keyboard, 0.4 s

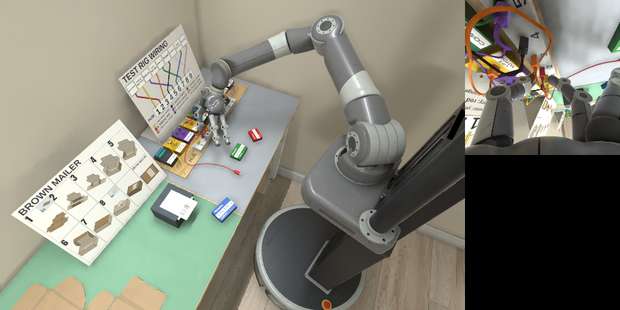R -125 906 775, -33 85 -40, 66 -9 -74, 19, tips 0 -22 176, 30 125 157, 0 20 178, -30 124 157. Base. Camera 1777, 0 82 58, 100 0 0

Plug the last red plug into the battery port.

> d18 r67 s10 i10 e3 l9 z12 thumb 0 -4 0 middle 0 4 0
